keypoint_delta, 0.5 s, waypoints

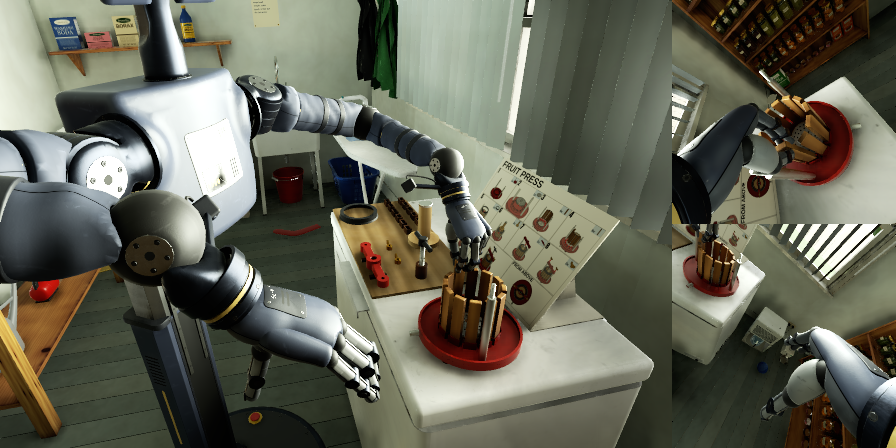R -44 341 301, 0 100 0, 99 0 16, 96, tips 15 -12 123, 21 106 124, 4 106 125, -13 107 122, -28 104 102. L 247 502 748, 0 100 -1, -30 1 95, 5, tips 15 -36 124, 23 -55 125, 6 -56 125, -10 -43 56, -22 -42 51. Base. Camera 667, -2 46 89, 100 5 0

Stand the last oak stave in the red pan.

R500500500 L499513500502499496499500505t502485495i498509497m500506498r499500501l500500500 B500500500
